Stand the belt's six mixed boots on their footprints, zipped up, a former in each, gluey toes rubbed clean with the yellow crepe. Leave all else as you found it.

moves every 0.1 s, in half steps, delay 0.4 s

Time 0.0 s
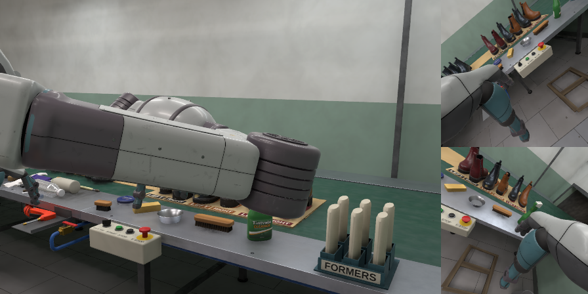C510 R456582501500600500568500573119t521486652i530630654m506630655e516542396 L335602544499600500432500427119t521513652i530370654m506370654e230587464

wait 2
L503500500
L508500500500504500500
L514498501500506500500
L518498499500508497500
L524498497500508497500e509506516
L530498497500510497500e510506523
L534496499500514497500e511504530
L538496498500516497500e511500536
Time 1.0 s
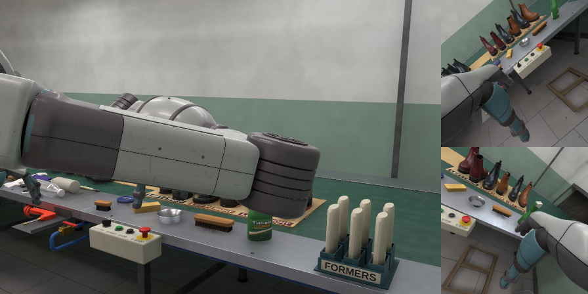C510 R456582501500600500568500573119t521486652i530630654m506630655e516542396 L337601544500600501430500429119t521513652i530370654m506370654e230586466

L543494496501516499500e512500540
L546494494501518499500e512500543
L548492494500520497500e515498546
L550492492500522497500e515496549
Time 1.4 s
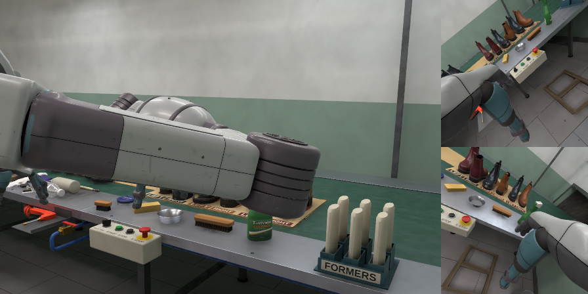C510 R456581501500600500568500573119t521486652i530630654m506630655e516542396 L344601543501600501424501435119t521513652i530370654m506370654e233587472

L553492493502524496500e515494549
L553492490503526497500e516492553
L553490487501526499500e517488557
L553490487501526499500e520484560
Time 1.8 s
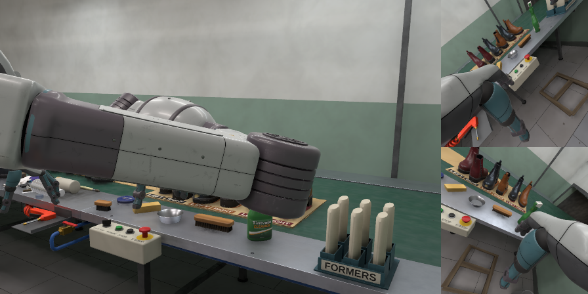C510 R456581501500600500568500573119t521486652i530630654m506630655e516542396 L354600542503600501416503446119t521513652i530370654m506370654e236586482

L552490488501528499500e520482560
L549490485503528500500
L546488485503528500500
L543490485503530500500
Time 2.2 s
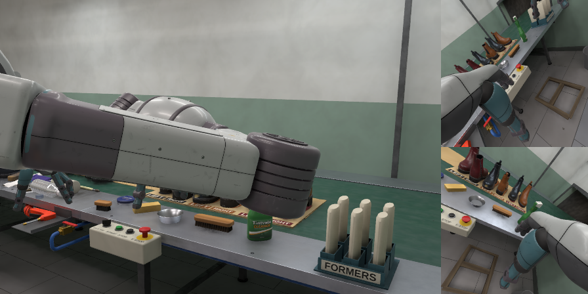C510 R456581501500600500568500573119t521486652i530630654m506630655e516542396 L365598539503600502408504462119t521513652i530370654m506370654e240584494

L539490486503530503500
L533492486503528503500e517458557
L529492487504526504500e513450556
L523494490504526504500e513448553
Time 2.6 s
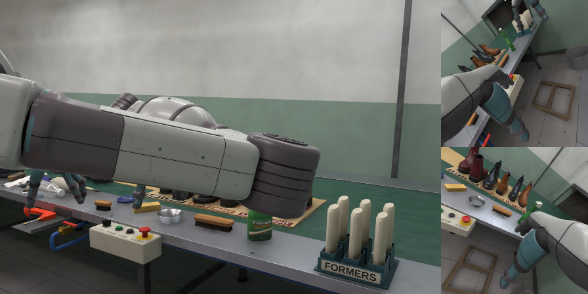C510 R456582501500600500568500573119t521486652i530630654m506630655e516542396 L375596536503600504402504482119t521513652i530370654m506370654e244578507

L517494492504526504500e510446550
L513494494503526506500e509442549
L507494496504524507500e509436546
L501494501502522509500e505434541
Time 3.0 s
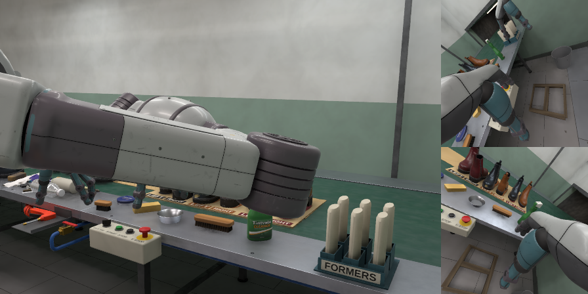C510 R456581501500600500568500573119t521486652i530630654m506630655e516542396 L381594533501600506400501502119t521513652i530370654m506370654e248568519

L494496505502520509500e503430536
L487496509502518509500e499428528
L483496511502516509500e493428522
L478496515502514509500e492424518
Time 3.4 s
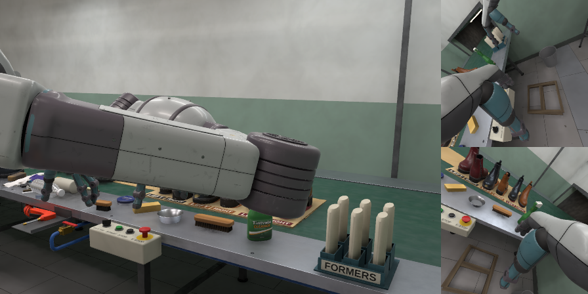C510 R456581501500600500568500573119t521486652i530630654m506630655e516542396 L383593532497599510402495520119t521513652i530370654m506370654e250555529

L472494520502512509500e490422512
L468490524502510509500e487422506
L463486525501506507500e486428499
L462482529501504507500e482430495
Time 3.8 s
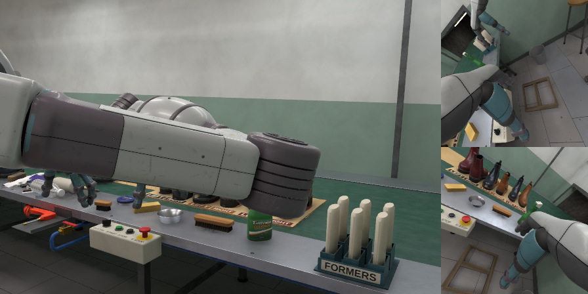C510 R456582501500600500568500573119t521486652i530630654m506630655e516542396 L380592534492599513406488532119t521513652i530370654m506370654e249540534

L460476534503502506500e481430491
L457470536504500504500
L457464536504496502500
L457460536504494502500
